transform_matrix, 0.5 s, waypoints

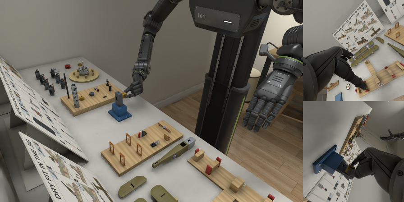R 400 -199 888, 98 -3 -20, 4 100 1, 5, tips 12 27 105, 13 51 106, 5 38 53, -9 35 47, -18 35 43. L 395 328 1076, 0 0 -100, -100 0 0, 81, tips 13 10 103, 18 -89 104, 3 -90 105, -11 -90 102, -24 -88 86. Base. Camera 884 454 1384, -59 -60 -54, -73 68 4
right matrix: -0.201 0.037 0.979 0.400 0.017 0.999 -0.034 -0.199 -0.979 0.010 -0.201 0.888; gripper: 0.005; thumb: 0.012 0.027 0.105; index: 0.013 0.051 0.106; middle: 0.005 0.038 0.053; ring: -0.009 0.035 0.047; little: -0.018 0.035 0.043
left matrix: -0.001 -1.000 -0.002 0.395 -1.000 0.001 -0.002 0.328 0.002 0.002 -1.000 1.076; gripper: 0.081; thumb: 0.013 0.010 0.103; index: 0.018 -0.089 0.104; middle: 0.003 -0.090 0.105; ring: -0.011 -0.090 0.102; little: -0.024 -0.088 0.086
base: 0.000 0.000 0.000

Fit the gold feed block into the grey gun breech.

right matrix: -0.201 0.037 0.979 0.412 0.017 0.999 -0.034 -0.200 -0.979 0.009 -0.202 0.888; gripper: 0.000; thumb: 0.014 0.038 0.102; index: 0.015 0.042 0.102; middle: 0.005 0.038 0.052
left matrix: -0.001 -1.000 -0.001 0.395 -1.000 0.001 -0.001 0.328 0.001 0.001 -1.000 1.076
